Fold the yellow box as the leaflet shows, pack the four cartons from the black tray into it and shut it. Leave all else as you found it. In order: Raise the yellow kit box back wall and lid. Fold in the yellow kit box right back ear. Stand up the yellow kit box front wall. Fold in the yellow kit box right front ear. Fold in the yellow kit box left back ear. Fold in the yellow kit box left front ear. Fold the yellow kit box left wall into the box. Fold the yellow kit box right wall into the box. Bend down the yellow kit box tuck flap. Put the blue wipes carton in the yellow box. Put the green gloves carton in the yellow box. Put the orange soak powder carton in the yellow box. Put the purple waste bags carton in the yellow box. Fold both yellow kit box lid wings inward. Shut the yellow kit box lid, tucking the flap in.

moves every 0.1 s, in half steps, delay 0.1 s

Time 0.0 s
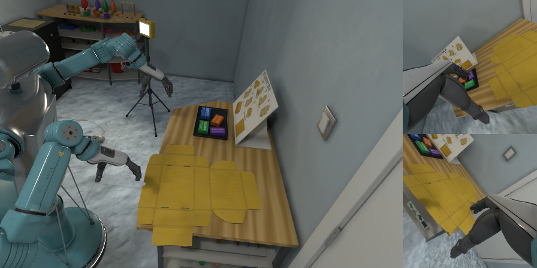C538 R450646380500600500598500522096t515488623i521606624m504606625e410636314 L466625475500600500402500478096t515512623i521394624m504394625e402602526

hold
R500494500 L498494499
R498484499e499490502 L498482499e505504493
R498468499e497476503 L498468499e506500489
R498456499501500498500e496466505 L496456499501500498500e503488486
R497448501e503464510 L496446499e503480482
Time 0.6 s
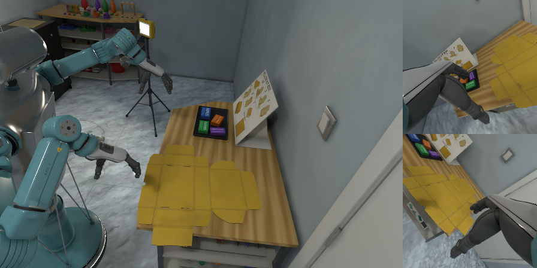C538 R450641380500600500598500522096t515488623i521606624m504606625e410633315 L466619475500600500402500479096t515512623i521394624m504394625e403602525

R500452500e503466510 L500452500e500478483
R500458500e498466506 L502460501e499476487
R500462500e496464505 L500462500e496474488
R500464500e494464504 L500464500e495474490
R500462500e494462504 L502462501e496472488
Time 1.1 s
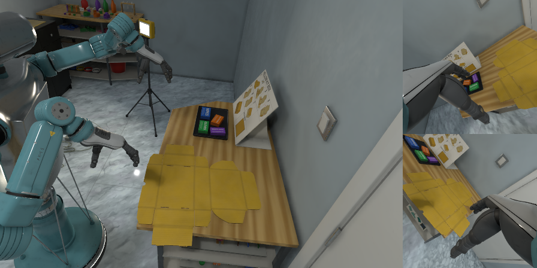C538 R450629380501600500598499522096t515488623i521606624m504606625e409624317 L465607475501600500402501478096t515512623i521394624m504394625e403596521

R500458500e496462505 L502460501e497472486
R500460500e498462506 L500460500e497472486
R502466501e496468505 L500466500e498476489
R502464501e496466505 L502466501e499478487
R502468501e495466502 L502468501e499480485
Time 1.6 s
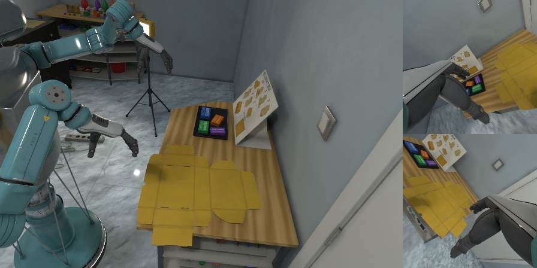C538 R450618380500600500598499522096t515488623i521606624m504606625e408614318 L465597475501600500402501479096t515512623i521394624m504394625e402589518

R502478501499500502500e493474502 L502480501499500502500e501490485
Le502506490
L503500499
hold
hold
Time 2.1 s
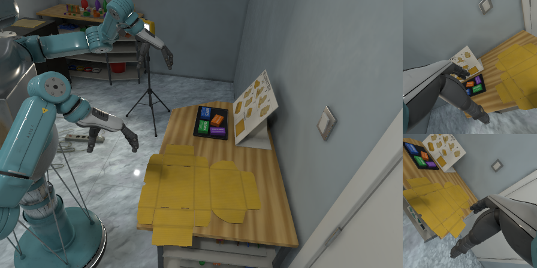C538 R450615380500600500598500522096t515488623i521606624m504606625e407609318 L466594475500600500402500478096t515512623i521394624m504394625e402587515

hold
B501500498
R500500500 B510498489
B524494473
B538491456
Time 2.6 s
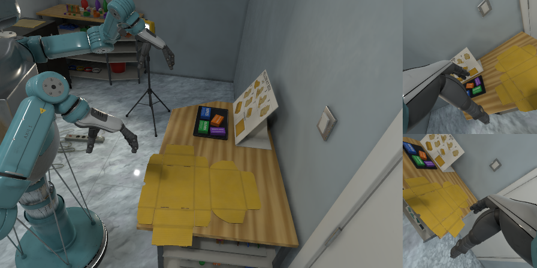C538 R451614377500600500598500519096t515488623i521606624m504606625e407609317 L469593472500600500402500481096t515512623i521394624m504394625e405587514

B548488445
B552487440
B550487442
B543489450
B531492464
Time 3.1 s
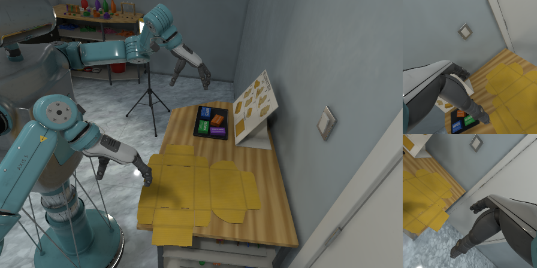C538 R465615351500600500600500498096t515488623i521606624m504606625e409609302 L503593440500600500400500502096t515512623i521394624m504394625e446587495

B516496482
hold
hold
L497498503
hold
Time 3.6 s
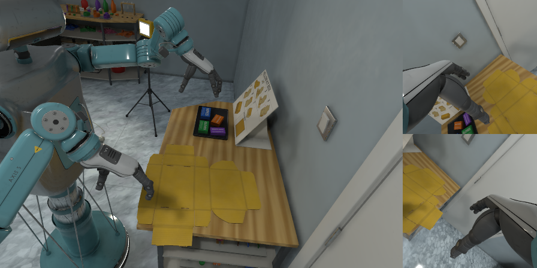C538 R467614344500600500600500493096t515488623i521606624m504606625e409609297 L509593432500600500400500507096t515512623i521394624m504394625e459587487

hold
hold
hold
hold
R504506501 L501506503m500501500
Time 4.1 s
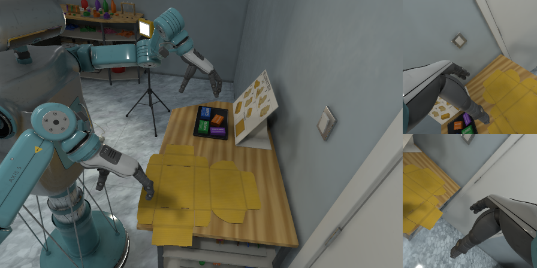C538 R467615344500600500600500493096t515488623i521606624m504606625e409609297 L509593432500600500400500507096t515512623i521394624m504394625e459587487

R522532510500498504500t500506501i500494501m500494500e504500501 L499538519501498503500t500494501i500506501m500506500e497512535
R542562520501498509500t500511501i500489501m500488500e515512510 L498574540500498506500t500489501i500511501m500512500e496522567
R554576522501498509500t500511501i500488501m500488500e525526518 L498592551499498508500t500489501i500512501m500512500e492540572
R555580525501496509500t500512500i500488500m500488500 L498596551499498508500t500488500i500512500m500512500e492554561
R555580523499496508500t500512500i500489500m500488500 L497594548502498507500t500488500i500511500m500512500e489558553
